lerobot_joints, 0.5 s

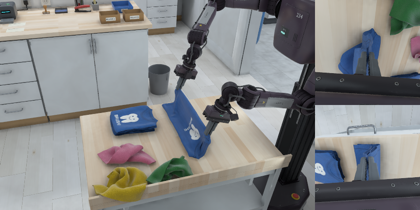R joints 89 37 -115 88 -52 -15 49, 585 -191 909, 34 0 -94, -94 -1 -34, 4. L joints 14 2 -2 92 -25 -86 -62, 582 195 909, 34 0 -94, 94 1 34, 4. Torso joints 814. Base. Camera 1058 1072 1713, -22 -79 -56, -97 26 2
{"right_j1.pos": 89.3, "right_j2.pos": 37.0, "right_j3.pos": -115.0, "right_j4.pos": 88.0, "right_j5.pos": -51.6, "right_j6.pos": -15.3, "right_j7.pos": 48.9, "right_grip.pos": 4, "left_j1.pos": 14.0, "left_j2.pos": 2.3, "left_j3.pos": -1.7, "left_j4.pos": 92.4, "left_j5.pos": -25.2, "left_j6.pos": -85.6, "left_j7.pos": -62.2, "left_grip.pos": 4, "t1.pos": 813.8, "forward.pos": 0.0, "left.pos": 0.0, "turn_left.pos": 0.0}

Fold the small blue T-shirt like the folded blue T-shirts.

{"right_j1.pos": 86.3, "right_j2.pos": 38.6, "right_j3.pos": -116.1, "right_j4.pos": 91.1, "right_j5.pos": -48.7, "right_j6.pos": -19.1, "right_j7.pos": 49.2, "right_grip.pos": 6, "left_j1.pos": 8.7, "left_j2.pos": 4.3, "left_j3.pos": -3.3, "left_j4.pos": 94.8, "left_j5.pos": -24.7, "left_j6.pos": -82.1, "left_j7.pos": -60.7, "left_grip.pos": 0, "t1.pos": 813.8, "forward.pos": 0.0, "left.pos": 0.0, "turn_left.pos": 0.0}
